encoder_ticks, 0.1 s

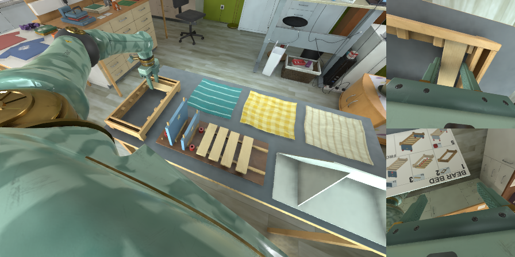R joints 141 38 -141 70 -111 130 -51, 478 -427 385, -20 -28 -94, 32 -93 20, 110. L joints 84 62 -107 50 127 -81 113, 465 593 53, 0 -1 -100, 97 24 -1, 45. Torso joints 419. Base. Head 37 56. Camera 97 43 544, 44 34 -83, 60 -80 0
3650,2484,446,2846,781,3527,1470,110,3007,2754,833,2620,3494,1129,3331,45,419,0,0,2048,2471,2687

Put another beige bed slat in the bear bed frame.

3650,2485,446,2846,781,3527,1470,110,3019,2761,834,2632,3491,1117,3342,45,419,0,0,2048,2471,2687
